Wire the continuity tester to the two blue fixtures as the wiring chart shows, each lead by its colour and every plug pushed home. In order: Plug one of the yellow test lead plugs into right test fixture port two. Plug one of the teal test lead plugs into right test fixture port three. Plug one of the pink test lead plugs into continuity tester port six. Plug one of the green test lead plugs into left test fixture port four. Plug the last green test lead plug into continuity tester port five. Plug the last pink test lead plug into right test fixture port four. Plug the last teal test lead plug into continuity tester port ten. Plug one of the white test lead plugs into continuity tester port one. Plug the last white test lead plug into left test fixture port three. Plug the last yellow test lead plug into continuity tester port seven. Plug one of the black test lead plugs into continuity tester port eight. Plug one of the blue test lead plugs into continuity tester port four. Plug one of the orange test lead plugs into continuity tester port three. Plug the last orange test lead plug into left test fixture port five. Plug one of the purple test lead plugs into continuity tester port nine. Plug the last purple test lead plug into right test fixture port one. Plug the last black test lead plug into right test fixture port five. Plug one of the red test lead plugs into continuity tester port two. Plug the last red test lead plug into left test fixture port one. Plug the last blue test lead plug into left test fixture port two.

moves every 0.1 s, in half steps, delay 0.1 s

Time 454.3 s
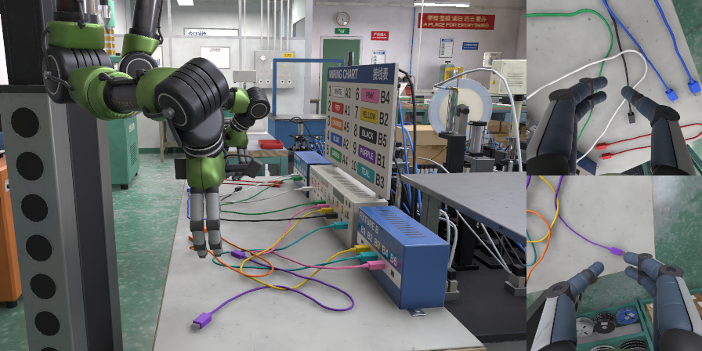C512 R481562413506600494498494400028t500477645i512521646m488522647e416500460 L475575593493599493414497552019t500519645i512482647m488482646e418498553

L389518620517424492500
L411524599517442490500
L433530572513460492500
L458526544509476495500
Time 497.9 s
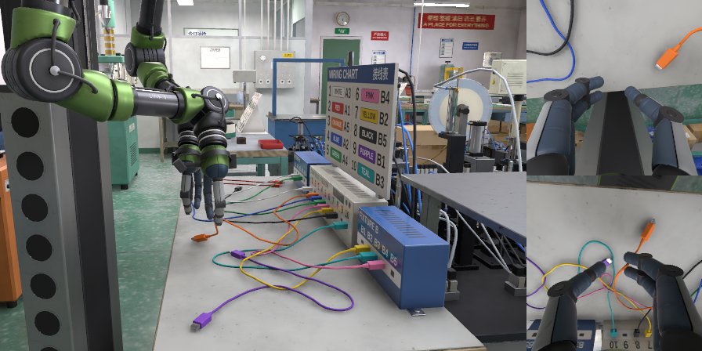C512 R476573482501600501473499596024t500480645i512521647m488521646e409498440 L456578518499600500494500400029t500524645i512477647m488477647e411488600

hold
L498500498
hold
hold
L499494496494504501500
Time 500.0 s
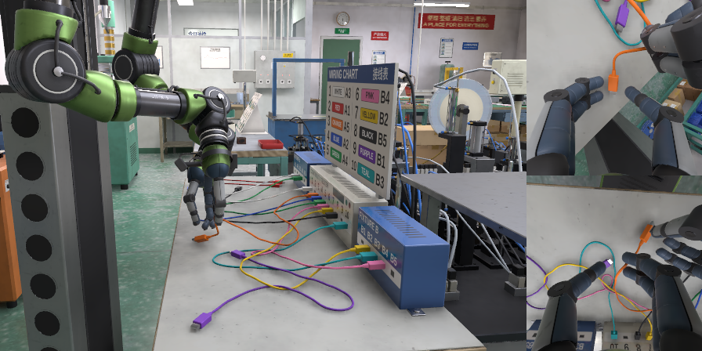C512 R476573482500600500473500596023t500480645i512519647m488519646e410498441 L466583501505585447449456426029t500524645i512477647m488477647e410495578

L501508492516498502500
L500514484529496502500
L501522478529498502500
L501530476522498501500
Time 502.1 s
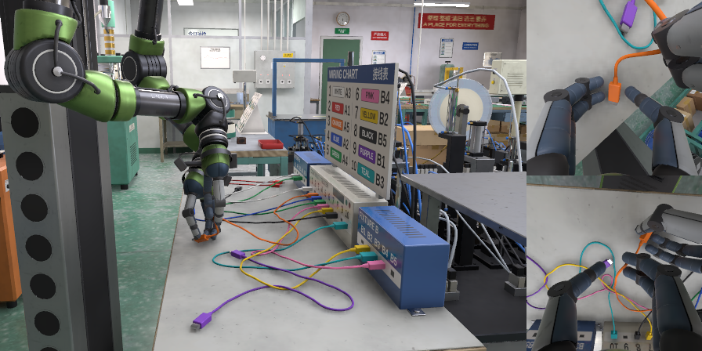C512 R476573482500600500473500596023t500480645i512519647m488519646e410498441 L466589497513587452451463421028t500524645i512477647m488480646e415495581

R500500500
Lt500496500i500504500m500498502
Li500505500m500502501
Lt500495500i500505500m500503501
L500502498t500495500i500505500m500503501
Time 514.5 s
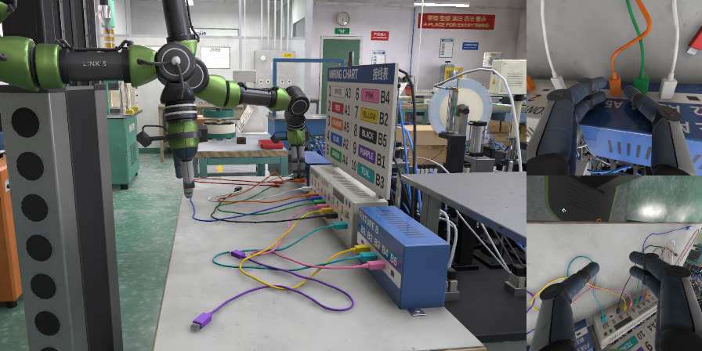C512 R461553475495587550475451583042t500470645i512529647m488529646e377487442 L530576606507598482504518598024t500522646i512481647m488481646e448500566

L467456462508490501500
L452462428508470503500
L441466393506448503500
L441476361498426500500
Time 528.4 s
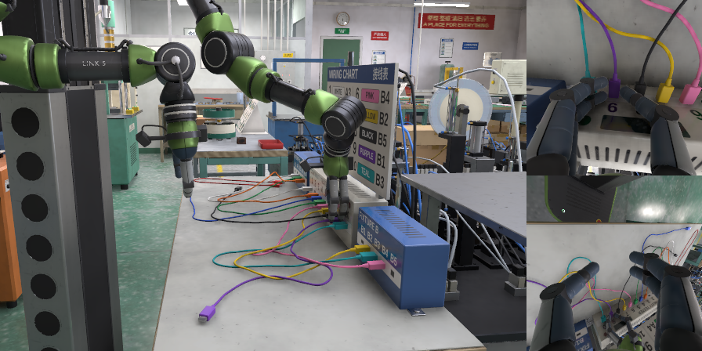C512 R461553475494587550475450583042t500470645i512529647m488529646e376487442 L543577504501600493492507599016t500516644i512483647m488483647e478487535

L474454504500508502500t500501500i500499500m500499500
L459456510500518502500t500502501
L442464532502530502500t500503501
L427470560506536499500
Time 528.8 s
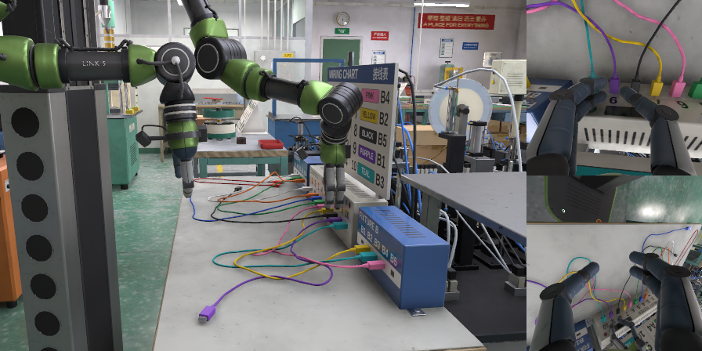C512 R461553475494587550475450583042t500470645i512529647m488529646e376487442 L540570504500600493496507600017t500517644i512482647m488482647e473490538

L411476589506528499500
L398480609506516499500
L393480620506506499500
L395480619506500499500
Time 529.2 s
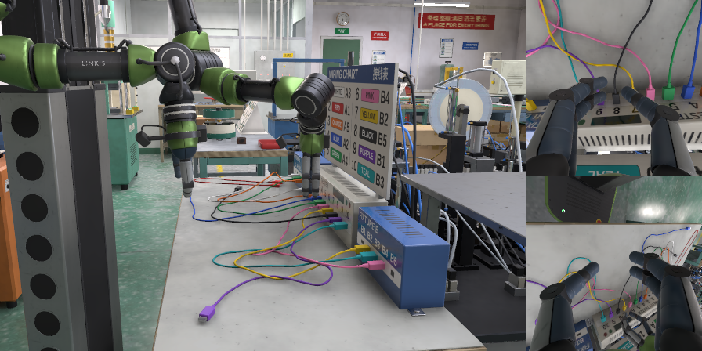C512 R461553475494587550475450583042t500470645i512529647m488529646e376487442 L528566515500600495511505599019t500519645i512482647m488482647e456497550

L408480607506500499500
L421480589506502499500
L448486560
hold
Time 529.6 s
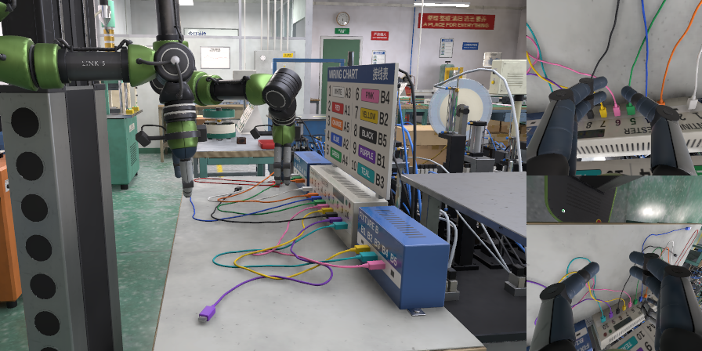C512 R461552475494587550475450583042t500470645i512529647m488529646e376487442 L513563533500600498512502599019t500519645i512482647m488482647e438500562

hold
hold
hold
hold
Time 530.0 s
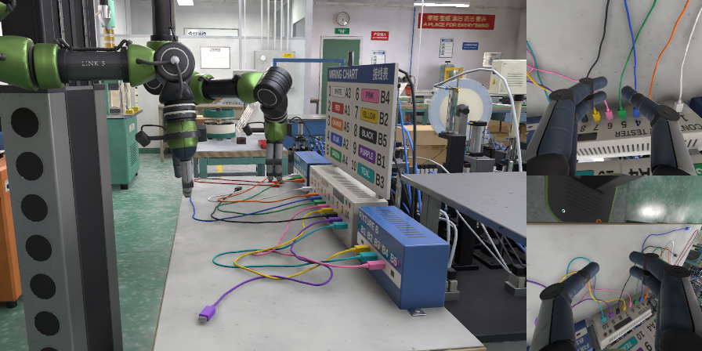C512 R461553475494587550475451583042t500470645i512529647m488529646e376487442 L509562537500600499513501599019t500519645i512482647m488482647e434500565

B500501501
B501508506
B503520516
B504534527
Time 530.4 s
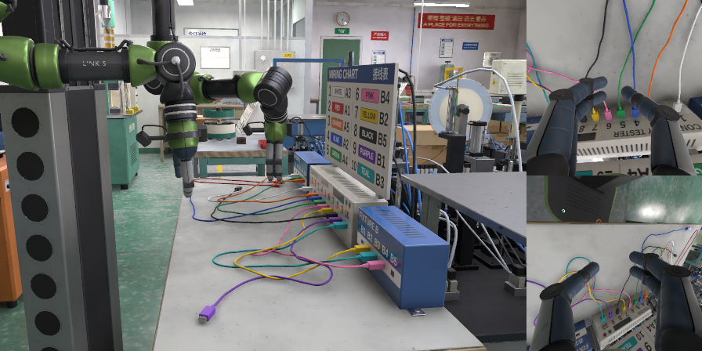C512 R461553476494586550474450583042t500470645i512529647m488529646e377487443 L509562538500600500512500599019t500519645i512482647m488482647e434500566

B505545536
B506553542
B506556544
B506556544
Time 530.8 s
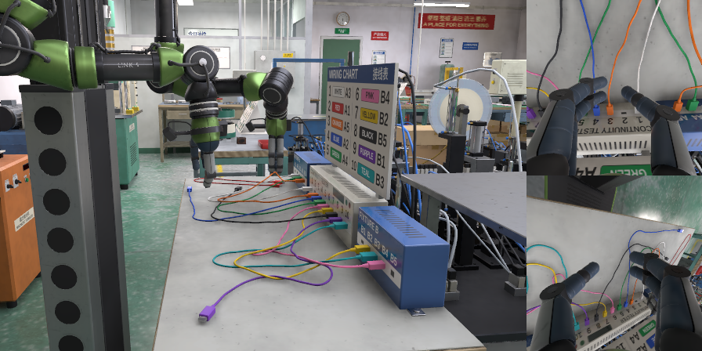C512 R469553500489587549466450580042t500470645i512529647m488529646e389487457 L510562567500600500502500600019t500519645i512482647m488482647e432500587

R494500494500500498500 B505550540
B504541534
B503530525
B502516513
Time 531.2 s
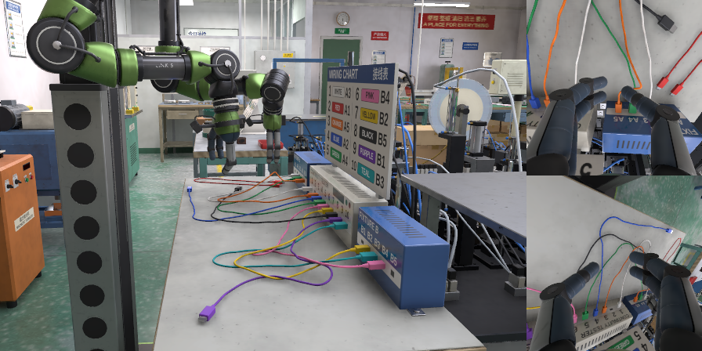C512 R475552530483587546456451576042t500470645i512529647m488529646e400487477 L508562601500600499489501599019t500519645i512482647m488482647e427500610

hold
hold
hold
hold
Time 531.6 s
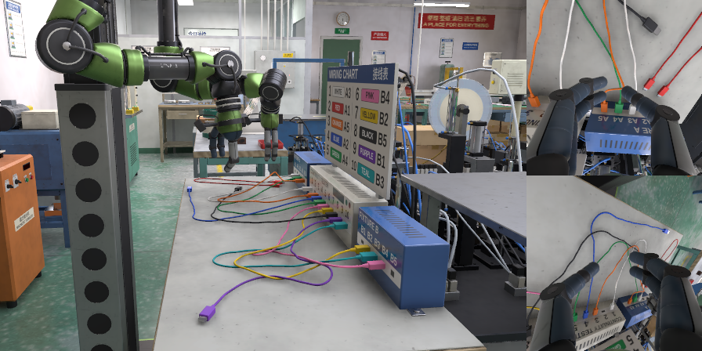C512 R475553534482587546454451574042t500470645i512529647m488529646e401487481 L506562606500600499487501599019t500519645i512482647m488482647e426500615

hold
hold
R499502488495508507500t500505500i500495500m500495500
R500508464490518517500
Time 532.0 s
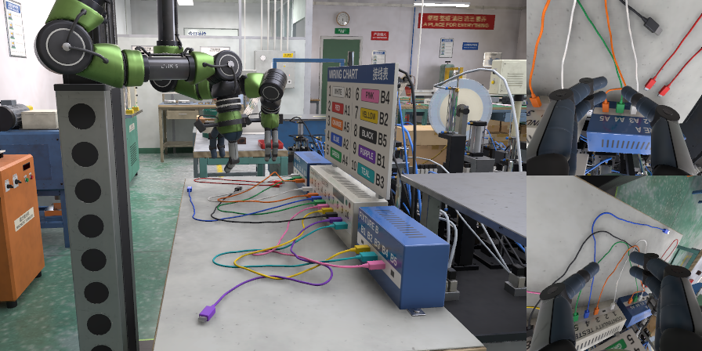C512 R475553534482587546455451574042t500470645i512529647m488529646e402487481 L506562606500600499487501599019t500519645i512482647m488482647e426500615

R504514436484532530500t500505500i500495500
R506520416477546540500t500501500i500499500m500499500
R519526397472560545500t500506498i500495499m500495499
R528536383468570548500t500502500i500498500m500497500
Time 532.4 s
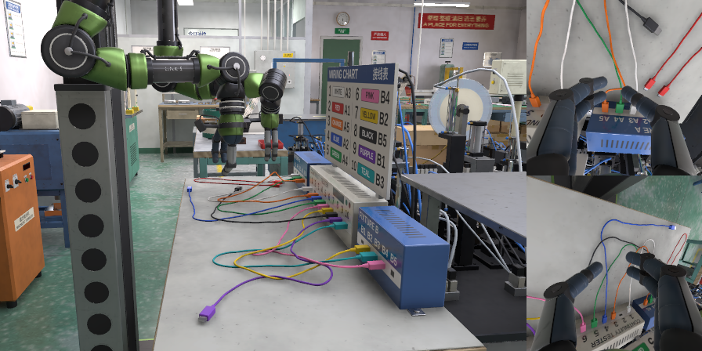C512 R476555526478587543472452583032t500475645i512524647m488525646e402489489 L506562606500600500487500599019t500519645i512482647m488482647e426500615

R538542368466578544500t500505499i500496499m500496499
R542546354467582540500t500499501i500500501m500500501
R535546341466584530500
R522542333465586522500
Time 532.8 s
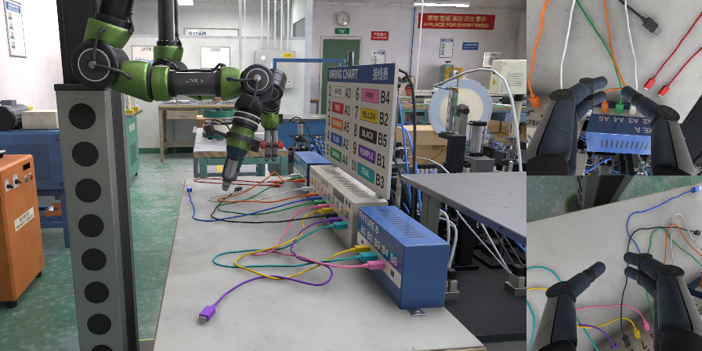C512 R481561507473588539519465592025t500479645i512521646m488521646e414495505 L506562606500600499487501599019t500519645i512482647m488482647e426500615

R505534329462588516500
R487526329458588511500
R472522335457590509500
R463518340457590507500
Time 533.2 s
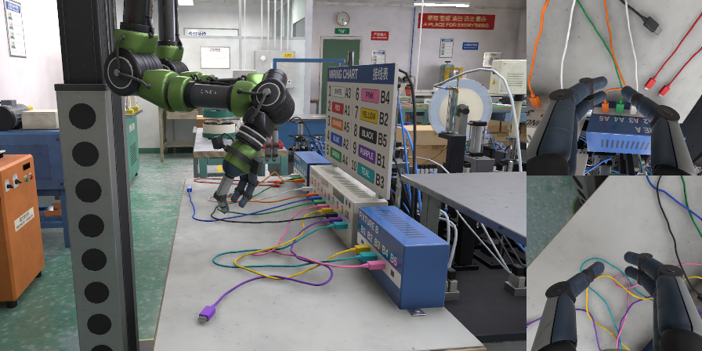C512 R484567480481592534563485576028t500477645i512522647m488522647e429499511 L507562606500600500487500599019t500519645i512482647m488482647e426500615

R463520340459592505500
R467524339461592505500
R480530334463592504500
R490534334466590502500
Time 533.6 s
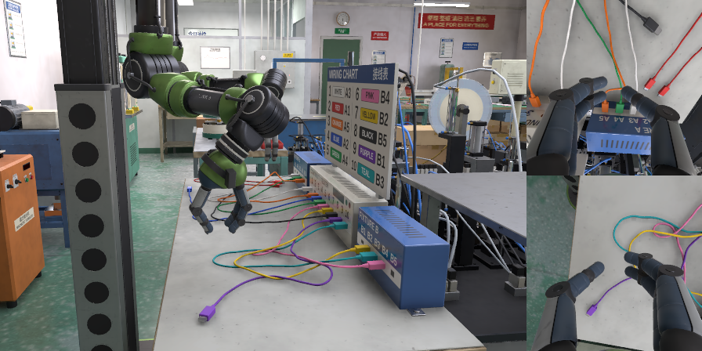C512 R480571455492598521593499537028t500477645i512522647m488522647e439500508 L506562606500600499487501599019t500519645i512482647m488482647e426500615

R499534339468586500500
R504532353472580499500
R504534386480564498500
R502536420486546498500
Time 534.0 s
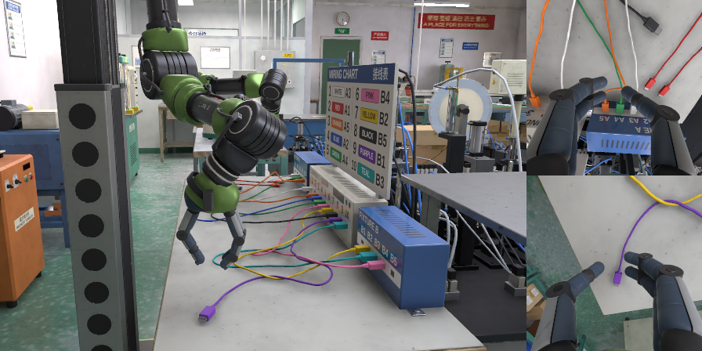C512 R479577429498600506599502490028t500477645i512522647m488522647e451499493 L507562606500600500487500599019t500519645i512482647m488482647e426500615

R499526456492526499500
R498514480
R499504494498506500500
hold
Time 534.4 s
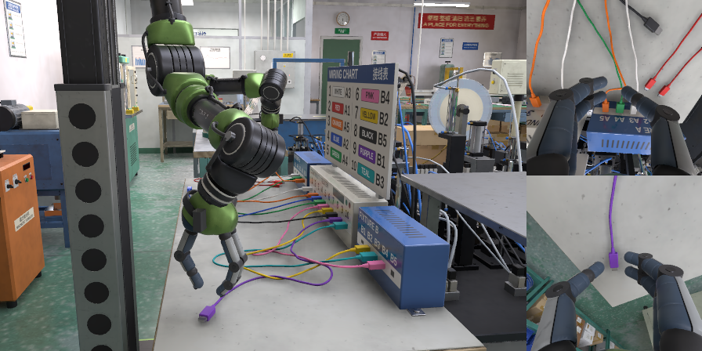C512 R480582418500600501595501470028t500477645i512522647m488522647e456497483 L507562606500600500487500599019t500519645i512482647m488482647e426500615

hold
hold
R494516497500498500500
R489534493498496500500
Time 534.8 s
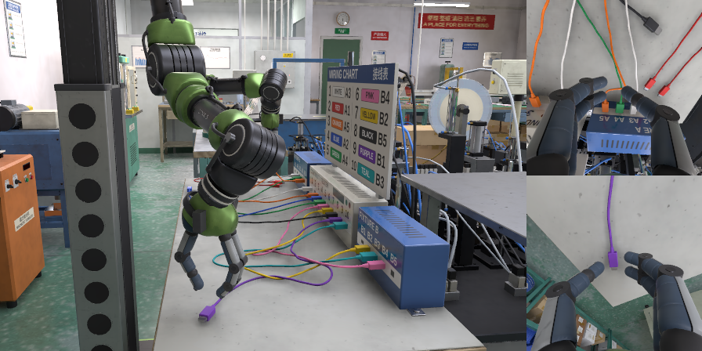C512 R480582418500600500595500469028t500477645i512522647m488522647e456497483 L507562606500600500487500599019t500519645i512482647m488482647e426500615

R489544493
R493544495
R496538498
R498528502
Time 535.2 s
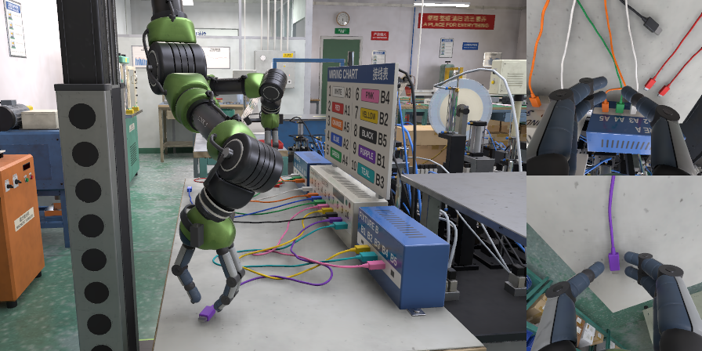C512 R479588417500600500596500471028t500477645i512522647m488522647e457496480 L507562606500600500487500599019t500519645i512482647m488482647e426500615

R498516502
hold
hold
hold
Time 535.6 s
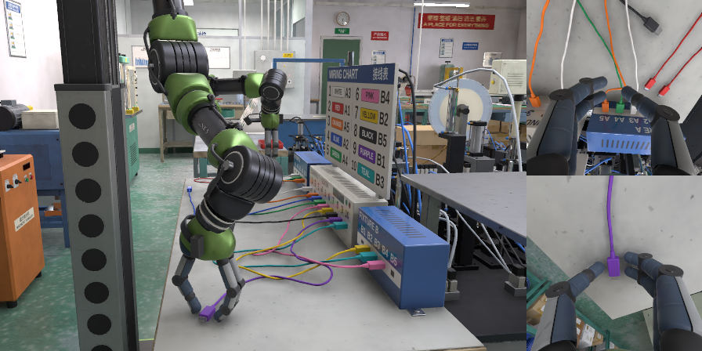C512 R479591417500600500596500471027t500477645i512522647m488522647e458496478 L507562606500600500487500599019t500519645i512482647m488482647e426500615

hold
R498502502502502500500t500505500i500495500m500494500
R496500502
Rt500505500i500495500
Rt500505500i500495500m500494500
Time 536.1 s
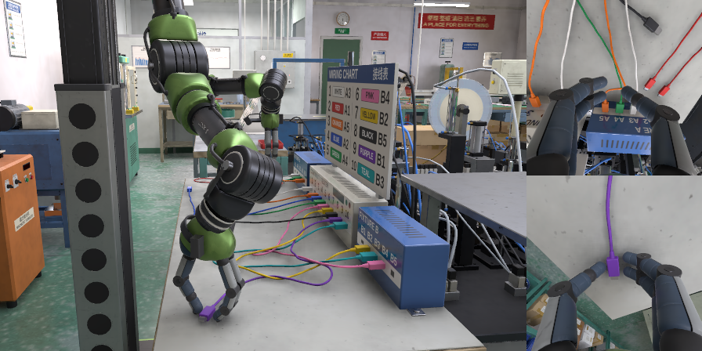C512 R479591417500600500595500470021t500480645i512519647m488519647e458495478 L507562606500600500487500599019t500519645i512482647m488482647e426500615

Rt500505500i500495500m500495500
Rt500505500i500495500m500495500
Rt500505498i500496498m500496498
Rt500516492i500488494m500487494
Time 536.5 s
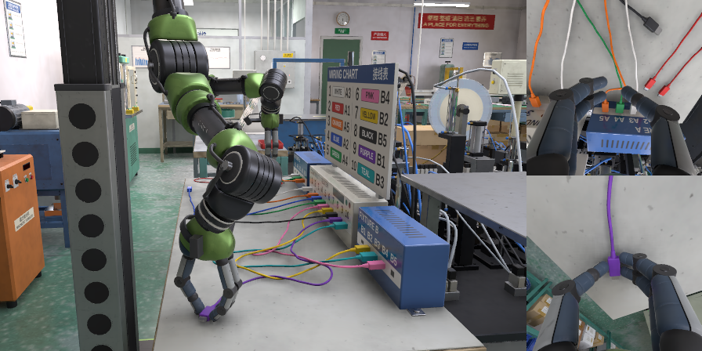C512 R479591417500600500595500470014t500484646i512515647m488515647e458495478 L507562606500600500487500599019t500519645i512482647m488482647e426500615

R498496502t500526485i500480490m500479490
R500484502t500528484i500477489m500477489
R503462504500494500500t500526485
R509442511500486500500m500476489
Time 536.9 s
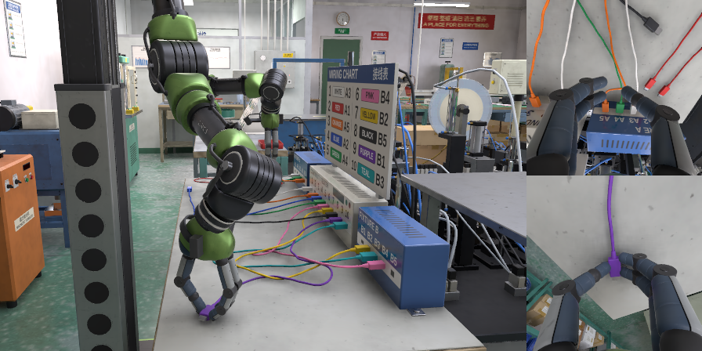C512 R479591417500600500595500470010t500487644i512515646m488514646e458496478 L507562606500600500487500599019t500519645i512482647m488482647e426500615

R529428526502464500500t500525486
R551424544504440500500
R577428560504420498500
R594436570504406498500
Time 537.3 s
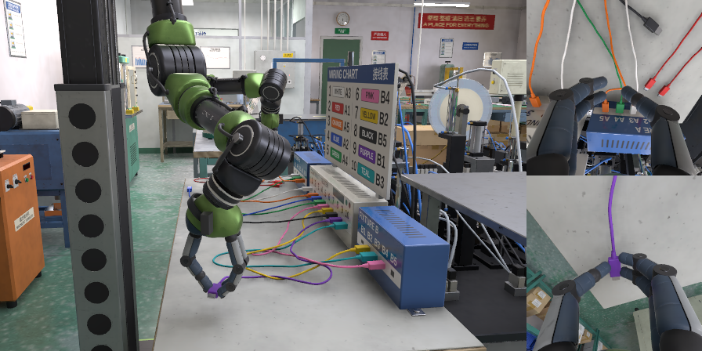C512 R484580421499600501600501491010t500487644i512514646m488514646e455498488 L506562606500600500487500599019t500519645i512482647m488482647e426500615

R599450581504400498500
R596462586506398499500
R587470593506398499500
R583474597508396499500
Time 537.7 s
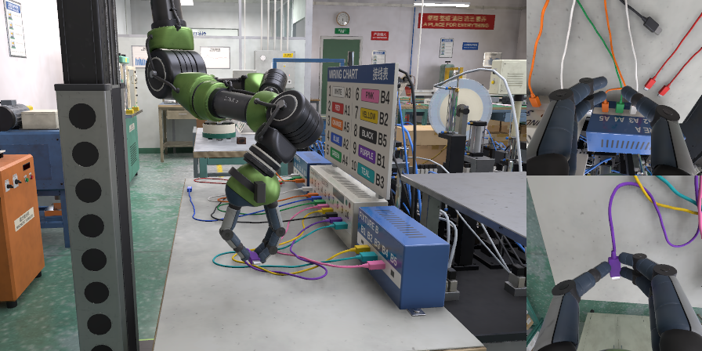C512 R498572431499600503593500537010t500487644i512514646m488514646e454499494 L507562606500600500487500599019t500519645i512482647m488482647e426500615

R591472600506396499500
R605468601504398497500
R621472599501400492500
R631482597501402488500
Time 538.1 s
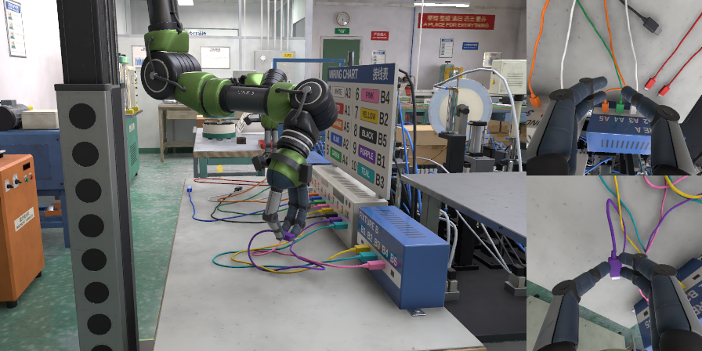C512 R513568447496600505558498582010t500487644i512514646m488514646e451500500 L506562606500600500487500599019t500519645i512482647m488482647e426500615

R618510589501406488500
R595538578503412490500
R561558560507430493500
R533562540509448495500
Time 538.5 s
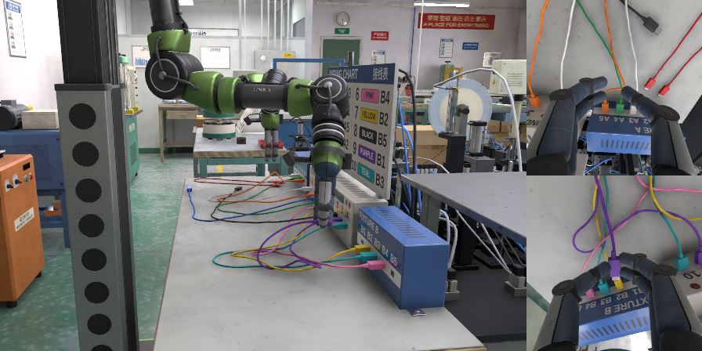C512 R532568461498600504509496600010t500487644i512514646m488514646e453500501 L507562606500600500487500599019t500519645i512482647m488482647e426500615

R513546522506470497500
hold
hold
hold
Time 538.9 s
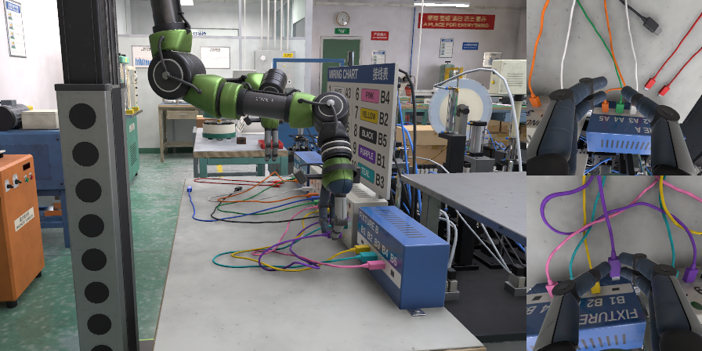C512 R537576466498600507486493599010t500487644i512514646m488514646e454500501 L507562606500600500487500599019t500519645i512482647m488482647e426500615

R498500502
R498500502500500498500
hold
hold
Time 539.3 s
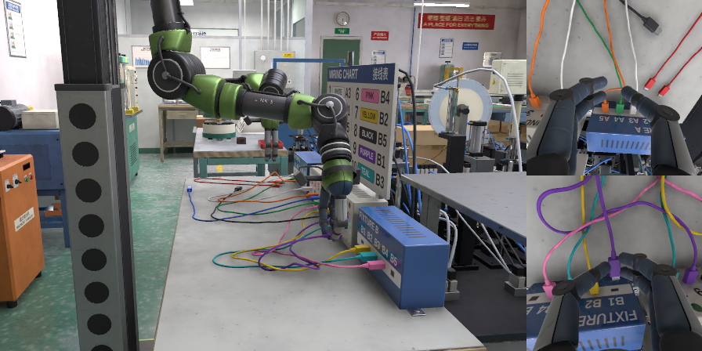C512 R537577466499600507485492599010t500487644i512514646m488514646e453500501 L507562606500600500487500599019t500519645i512482647m488482647e426500615

R500500500
R508504501
R518512500
R526516499t500524487i500476489m500475488
R528516499502500500500
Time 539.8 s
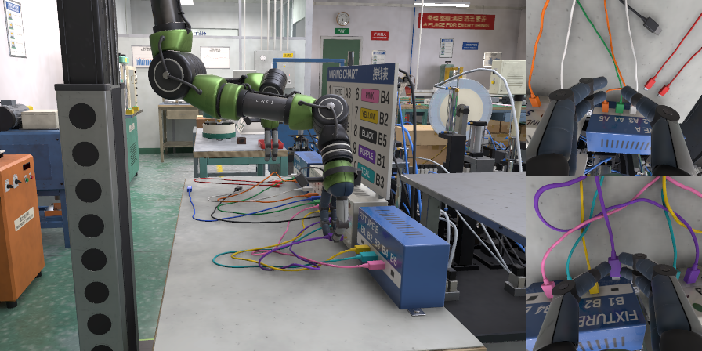C512 R538578466499600507485492599010t500487644i512514646m488514646e455499501 L506562606500600500487500599019t500519645i512482647m488482647e426500615

R524514499
R522508501
R516504502
R512500501
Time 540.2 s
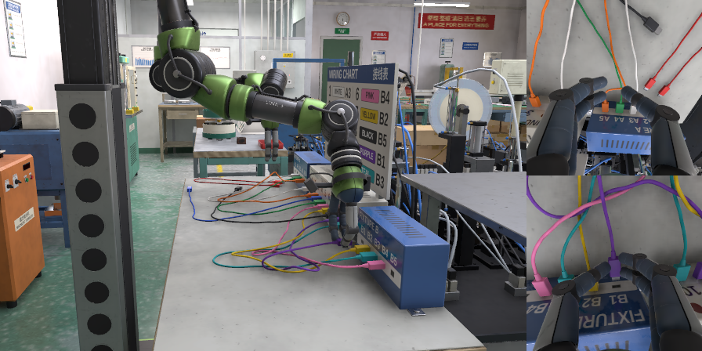C512 R542580466499600508485492598010t500487644i512514646m488514646e460499500 L507562606500600500487500599019t500519645i512482647m488482647e426500615

R510498501
R512498503
R512498503
R512498503
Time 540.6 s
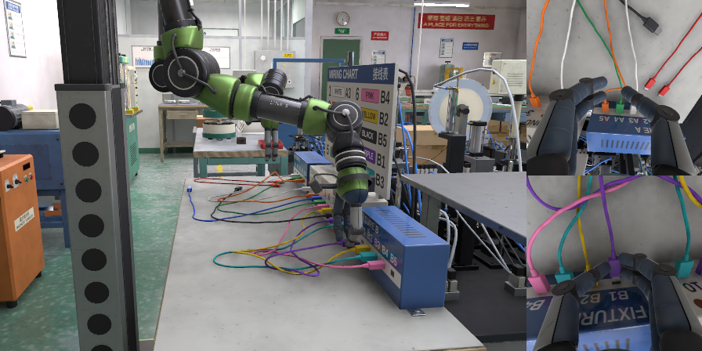C512 R544581466499600508485492598010t500487644i512514646m488514646e462498499 L506562606500600500487500599019t500519645i512482647m488482647e426500615

R512498501
R512498501
R514498502
R514498502
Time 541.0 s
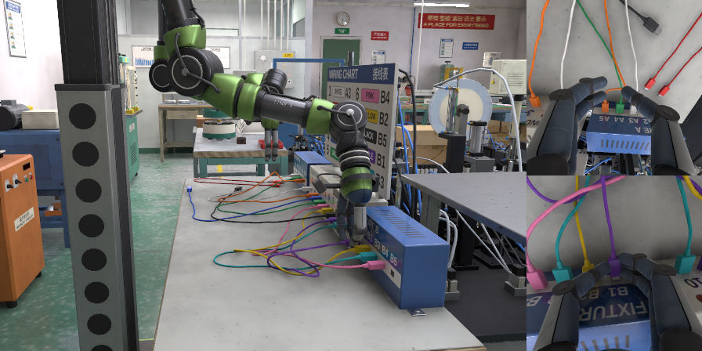C512 R546581467499600508485492599010t500487644i512514646m488514646e464498499 L506562606500600500487500599019t500519645i512482647m488482647e426500615

R516498502500498500500
R516500502
R518498502
R520498502500498498500
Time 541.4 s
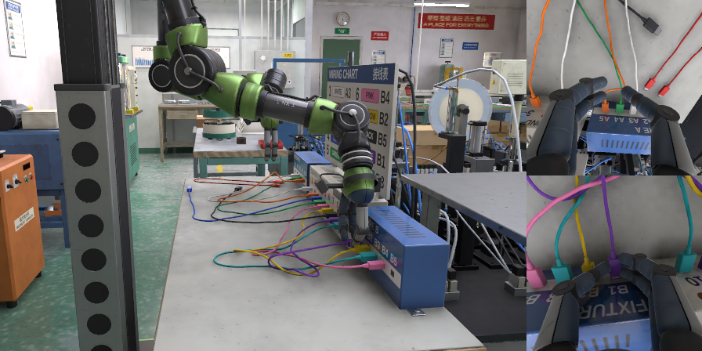C512 R547581467498600508485491598010t500487644i512514646m488514646e466497498 L506562606500600500487500599019t500519645i512482647m488482647e426500615

R520498502
R520498504
hold
R514498504498500498500
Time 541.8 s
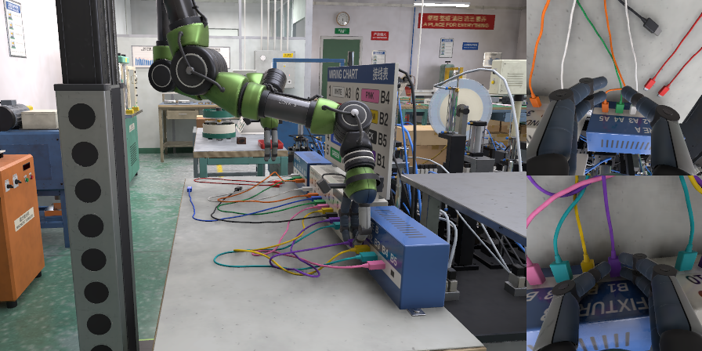C512 R548581467498600509483491598010t500487644i512514646m488514646e467497498 L506562606501600500487500599019t500519645i512482647m488482647e426500615

hold
hold
hold
R506498501t500518492i500481492m500481491 L495496526498504502500
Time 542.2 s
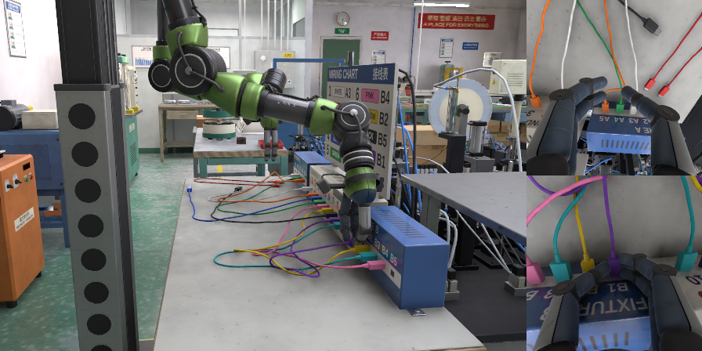C512 R548581467499600508483492598010t500487644i512514646m488514646e466497498 L506562606501600500487500599019t500519645i512482647m488482647e426500615

R500498500t500506498i500493498m500493498 L485490555494506503500
R498498502t500499500i500501500m500501500 L473484591494506503500
Rt500498500i500502500m500502500 L463478618
R500494502 L456474644500500502500
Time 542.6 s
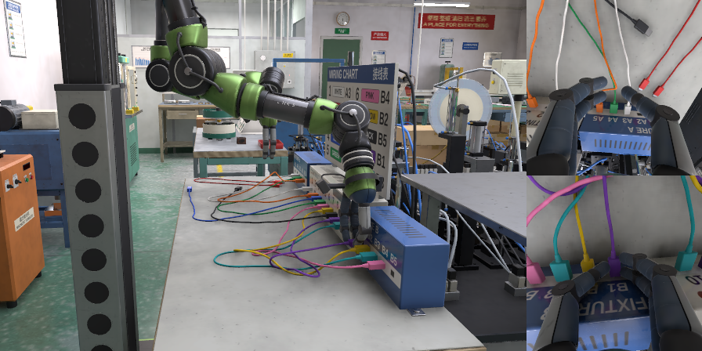C512 R548581467499600508483492598013t500485644i512515647m488515647e465498499 L505561613499600497489503599019t500519645i512482647m488482647e423500615

R500486502 L454470660502494500500
R498474500m500501500 L451468667504490500500
R498462500 L447468671506488501500
R494456499 L443466672508488501500
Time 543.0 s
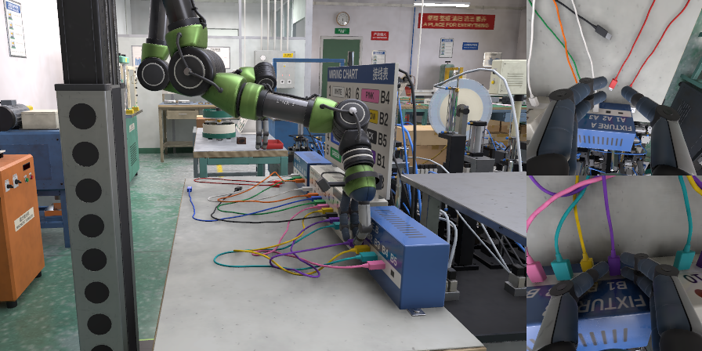C512 R548579467499600508483492598016t500484644i512517646m488516647e465498499 L498557637498600496488504599019t500519645i512482647m488482647e415499611

R488452503 L439466672508488499500
R474454515498496502500 L440466666508494499500
R459458535496490503500t500499501i500501500m500501500 L444468658508500499500
R445464570493482505500t500498501 L453472637506508499500
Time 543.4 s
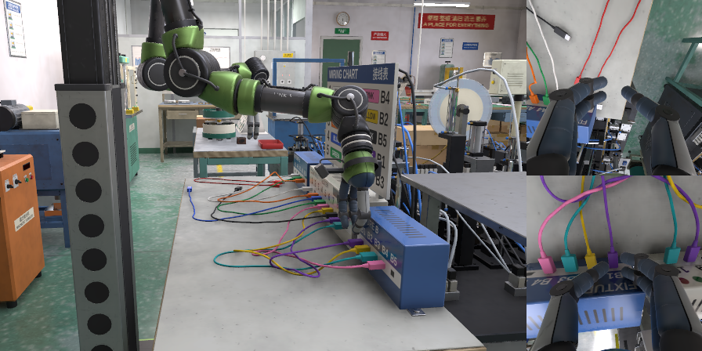C512 R547572467499600507483493598016t500484644i512517646m488517647e461498500 L490552663499600498482502598019t500519645i512482647m488482647e418499606

R435470605491478507500t500498501 L462478612504512498500
R427478634491474509500t500498500i500501500m500501500 L475484576502512498500
R425486654493472507500
R428494664497472506500t500499500
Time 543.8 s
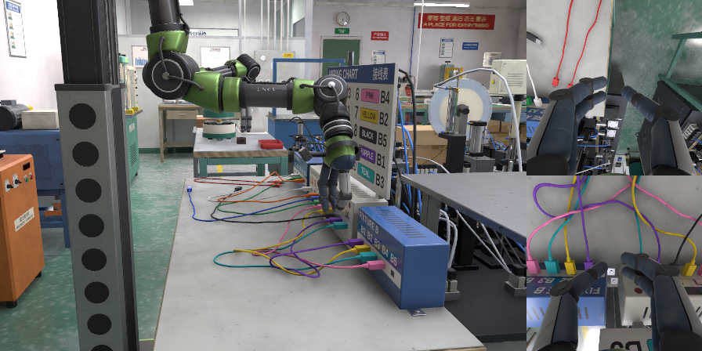C512 R537567482495600502472496596019t500482645i512518646m488518647e450500503 L483548683500600499487501599019t500519645i512482647m488482647e423500606

R431498671502470504500
R435500673504468502500
R439502674506464501500
R438500676506462499500 L498500500
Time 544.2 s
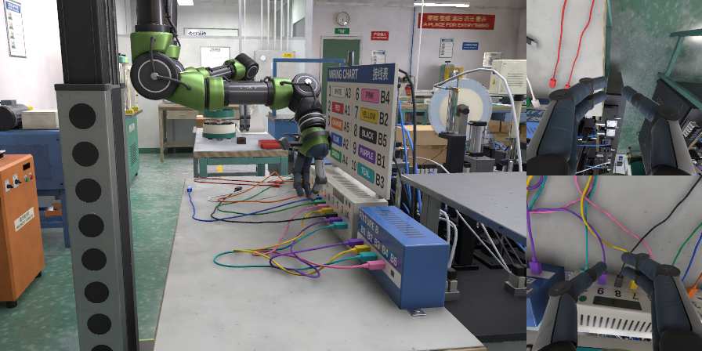C512 R527566508493600499457497590020t500481645i512518647m488518647e440500503 L483547685500600500488500599019t500519645i512482647m488482647e424500606

R436500676506460499500
R432500675506458501500
R428504675506456501500
R425508672506456501500
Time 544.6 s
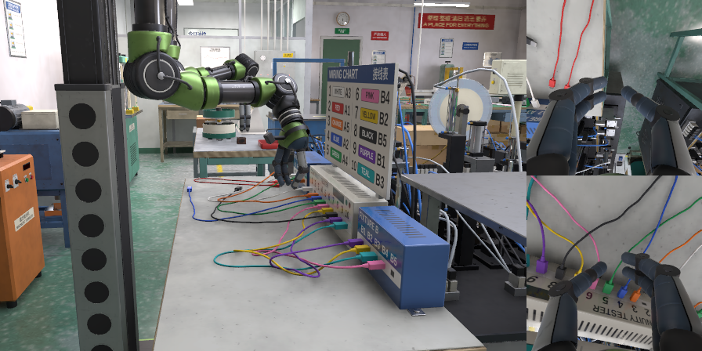C512 R517566536494600499439497579020t500481645i512518647m488518647e440500501 L483547685500600500488500599019t500519645i512482647m488482647e424500606

R421514672506456501500
R417520669504458502500
R413528667504460502500
R412534665504464502500
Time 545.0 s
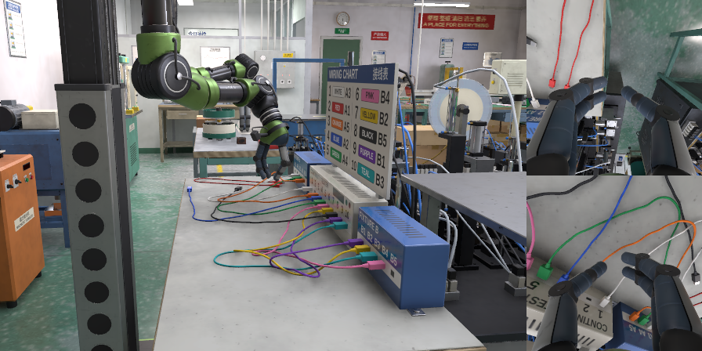C512 R505568563494600499422496562020t500481645i512518647m488518647e445500505 L483547685500600500488500599019t500519645i512482647m488482647e424500606

R412536663504466500500
R416536665504470498500
R421534666506472497500
R428528662507476495500
